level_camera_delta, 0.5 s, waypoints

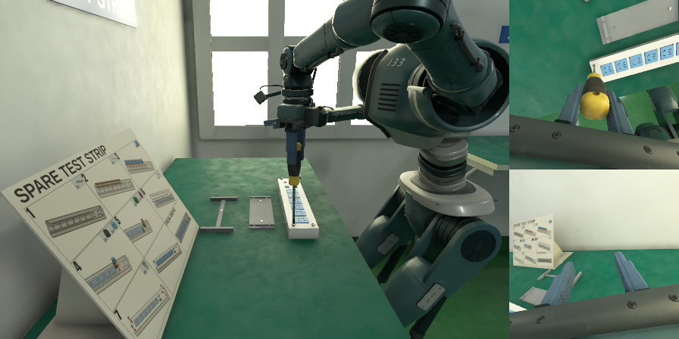R 60 198 1182, -90 6 -44, -44 2 90, 58. L 93 198 734, 1 100 -1, 50 0 87, 32. Base. Camera 402, 0 30 96, 100 0 0

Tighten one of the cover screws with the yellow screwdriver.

R500500500 L500501501500634499468 B500500500
